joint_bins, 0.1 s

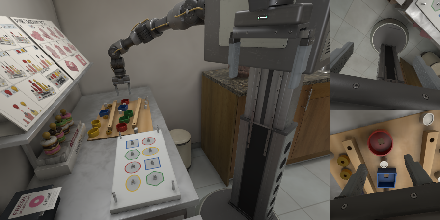R joints 1 82 -28 49 -64 11 -8, 229 -809 98, 1 0 -100, -88 48 0, 69. L joints 138 17 -115 144 -48 21 -146, 321 137 396, 0 0 -100, 0 -100 0, 110. Torso joints 897. Base. Camera 681 302 506, -52 -73 -44, -79 61 -8

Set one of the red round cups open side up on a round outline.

154 119 110 101 123 128 105 159 128 128 128 128 128 128 128 255 128 128 128 128
